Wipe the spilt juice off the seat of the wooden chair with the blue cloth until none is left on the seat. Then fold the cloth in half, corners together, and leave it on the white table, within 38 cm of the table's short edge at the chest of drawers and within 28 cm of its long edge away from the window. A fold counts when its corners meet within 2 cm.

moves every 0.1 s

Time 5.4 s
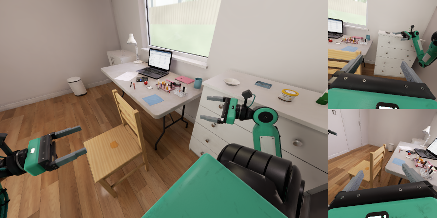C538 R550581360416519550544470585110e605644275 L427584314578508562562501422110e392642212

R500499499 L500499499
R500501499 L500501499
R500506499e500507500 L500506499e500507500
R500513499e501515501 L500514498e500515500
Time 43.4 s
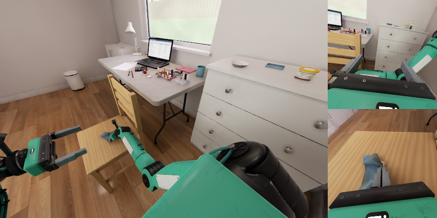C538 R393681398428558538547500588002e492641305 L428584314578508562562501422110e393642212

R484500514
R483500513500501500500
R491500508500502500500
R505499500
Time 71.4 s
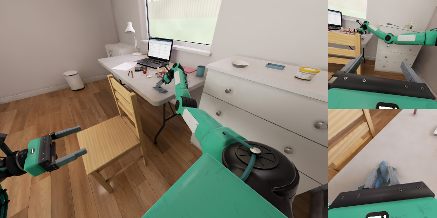C538 R485605464424565507510501600031e531590369 L428585313578509562562501422110e393642211

R494509499
R498502499
hold
hold
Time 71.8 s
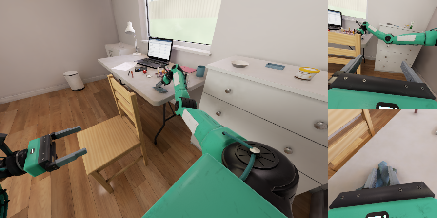C538 R483608465424564508510500600031e530591369 L428585313578509562562501422110e393642211

hold
R500499498
R500500498
R500501498
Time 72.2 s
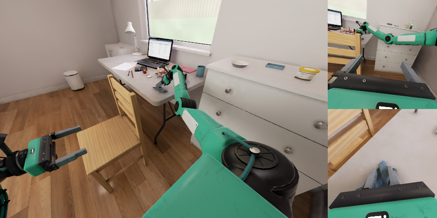C538 R483608465424565508510500599031e530591369 L428585313578509562562501422110e393642211

R500502499500500500497
R500502499500500500509
R500498498
hold
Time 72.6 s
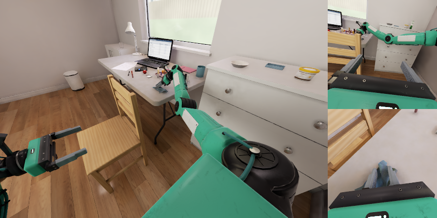C538 R483608465424564508510500599030e530591369 L428585313578509562562501422110e393642211

hold
hold
hold
hold
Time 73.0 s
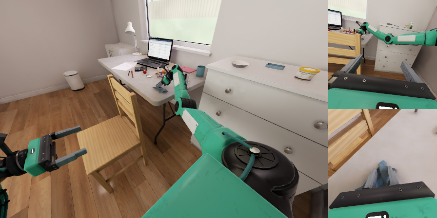C538 R483608464424564508510500599030e530591369 L428585313578509562562501422110e393642211

R500500499
R500500499500500500509
hold
hold
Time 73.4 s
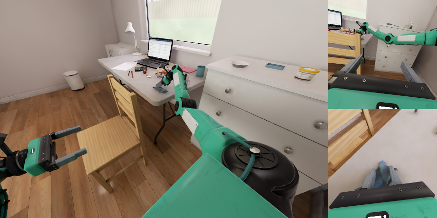C538 R483609465424564508510500600039e530591369 L428585313578509562562501422110e393642211

R500500498
R500500498500500500509
hold
R500500499500500500509
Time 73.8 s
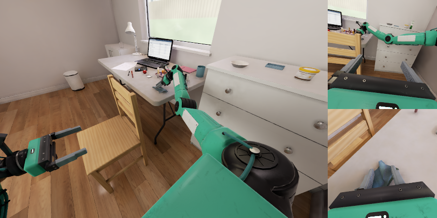C538 R483609465424564508510500600056e530591369 L428585313578509562562501422110e393642211

hold
R500500499500500499510
hold
hold
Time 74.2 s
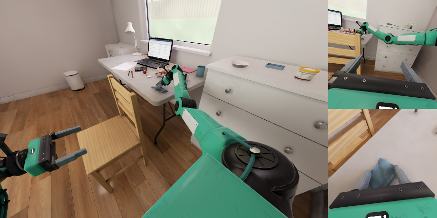C538 R483609465424565508510500600066e530591369 L428585313578509562562501422110e393642211

hold
hold
R500490498
R502479496500501500497
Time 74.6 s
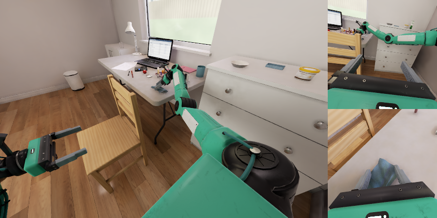C538 R484606464424565508510500599066e530590369 L428585313578509562562501422110e393642211

R508475490501505500500
R514479483500510500500
R519485476500514500500
R524489472500517501500
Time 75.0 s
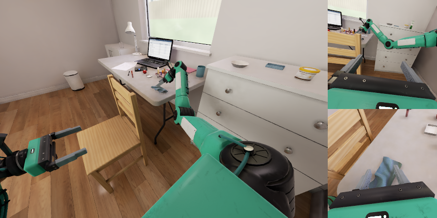C538 R490599457427565520526499596063e529603364 L428585313578509562562501422110e393642211

R526492470500518501500
R526493471500518500500
R526493470500518500500
R526493471500517500497
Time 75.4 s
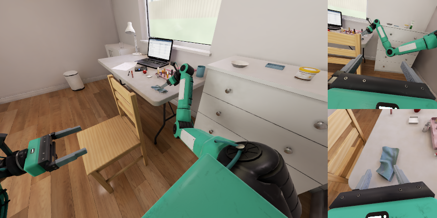C538 R502596445434564539551499586061e528620355 L428585313578509562562501422110e393642211

R525493472499516500500
R523494475499515500500
R518495481500512500500
R512496487500508500500
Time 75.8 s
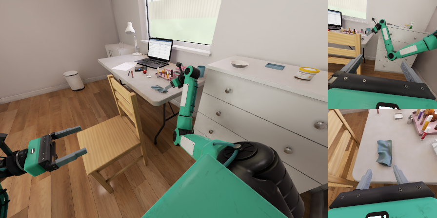C538 R511594437443564552567499574060e528628348 L428585313578509562562501422110e392642211

R506498493
R502499496
hold
hold
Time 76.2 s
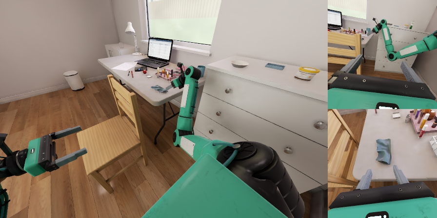C538 R511594435444564552568500573060e528629347 L428585313578509562562501422110e393642211

R493500507500500500492
R485502516500500500478
R476504525e494491506
R471505530500500500484
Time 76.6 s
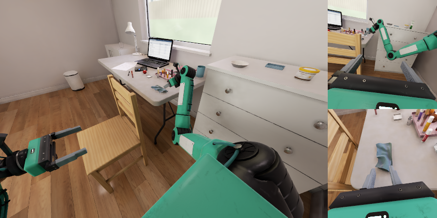C538 R506595442444565552568500573038e526626349 L428585313578509562562501422110e393642211

R467506534
R464506536501500500486
R465506536
R468506534501501500494
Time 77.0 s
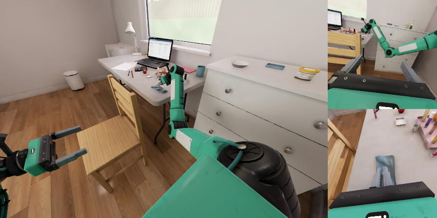C538 R489599459444565551568500574000e521618354 L428585313578509562562501422110e393642211

R474507528
R480509521
R487512514
R492515509
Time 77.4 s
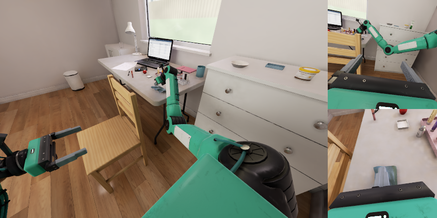C538 R482604467444565552568500573000e518612356 L428585313578509562562501422110e393642211

R496516506
R498513505
R503506505
R508501504
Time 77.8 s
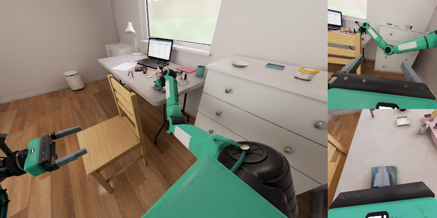C538 R482609470444565552568500573000e518613356 L428585313578509562562501422110e393642211

R510500505
R510500505e509497505
R510499505
R510497503
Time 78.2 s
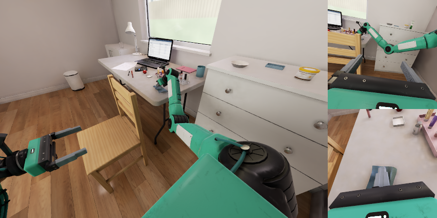C538 R486609472444564552568500573000e521611358 L428585313578509562562501422110e393642211

R507488499
R504479493499500499537
R504477481497500496500
R505483471494500493540
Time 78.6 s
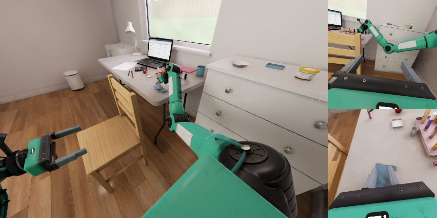C538 R488602467447568550568499573042e521610359 L428584313578509562562501422110e393642211

R504490471493500493524
R503493478495500495500
R502496488497500497500
hold
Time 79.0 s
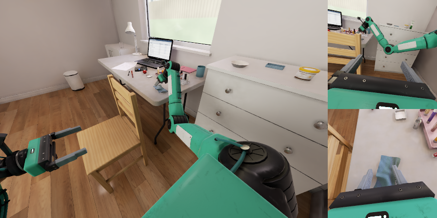C538 R489600460451574546568500573056e521612358 L428585313578509562562501422110e393642211

hold
hold
R498499501503499499493
R495500505506499497478
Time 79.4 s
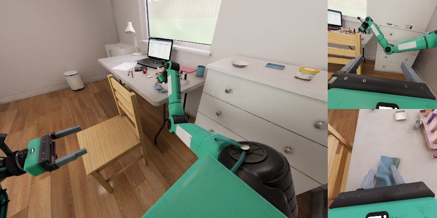C538 R489600461452574547568497573038e521612358 L428585313578509562562501422110e393642211

R492501509509499496500
R490501511512499495484
R489501513514499494500
R488501514515499494489
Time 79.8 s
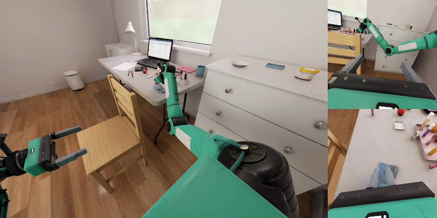C538 R484601466457568559566479572007e520614356 L428585313578509562562501422110e393642211

R488501513514499495500
R489503511512499495495
R491506509509500496500
R492509507506500498500
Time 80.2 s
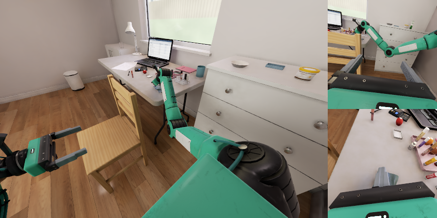C538 R480603471461561569563464568000e520616355 L428585313578509562562501422110e393642211

R494511505
R496511503
R498507501501500500500
hold
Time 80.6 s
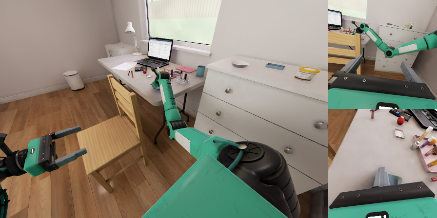C538 R478608473461560570563462568000e519618354 L428585313578509562562501422110e393642211

hold
hold
hold
hold
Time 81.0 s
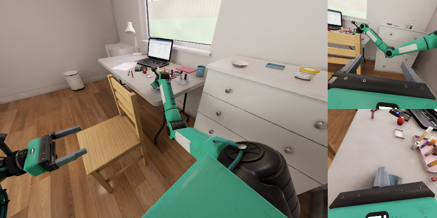C538 R478607472461560570563462568000e519618353 L428585313578509562562501422110e393642211

R500499499
R500500499
R500502499e504500501
R501503499
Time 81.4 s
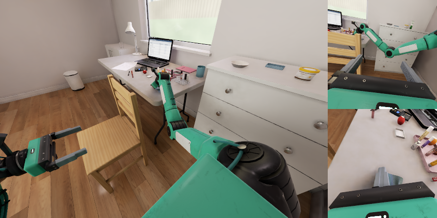C538 R478608472461560570563462568000e520618353 L428585313578509562562501422110e393642211

R501502500
R500499499
hold
hold
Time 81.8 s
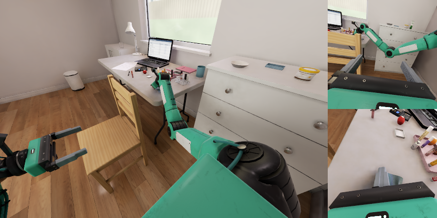C538 R478608472461559570563462568000e521618353 L428585313578509562562501422110e393642211

hold
hold
hold
R502500498
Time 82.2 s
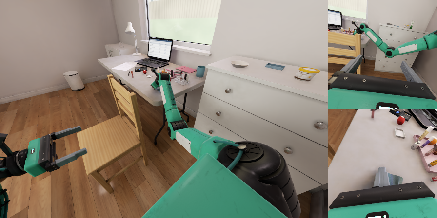C538 R478608472461559570563462568000e521618353 L428585313578509562562501422110e393642211

R505500497
R507500495499499500500
R508500493
R507500492500500500500
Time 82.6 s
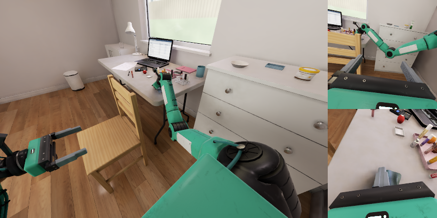C538 R481609470460560569563463568000e522620353 L428585313578509562562501422110e393642211

R506497493
R504488495
R504480496499500500511
R511477487497500503500
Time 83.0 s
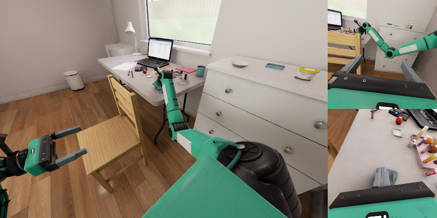C538 R483603468460560569563464569009e522620353 L428585313578509562562501422110e393642211

R520481475494500505526
R529487466492500507500
R533489462491500509516e512514493
R535490459490500509500e513514493
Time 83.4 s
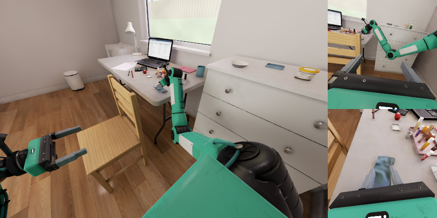C538 R495598454453563562567479572042e526624351 L428585313578509562562501422110e393642211

R535490459490500509512e510511493
R533490461491500508500e507508494
R529492465491500507506e506506496
R523494473493500506500
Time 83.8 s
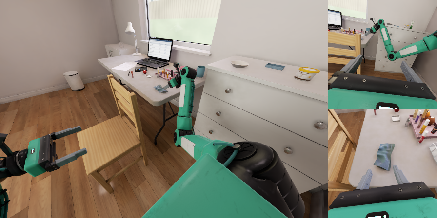C538 R508595439446564554568496573060e529629348 L428585313578509562562501422110e393642211

R515496481495499504500
R508497489497499502500
hold
hold
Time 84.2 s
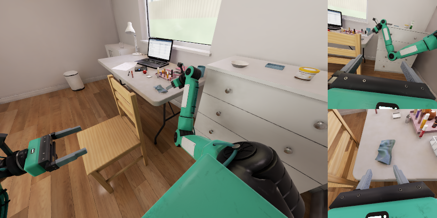C538 R512594436443564552568500574060e530629348 L428585313578509562562501422110e393642211

hold
R493501507502500498493
R485503516504500496479
R477505525506500494500
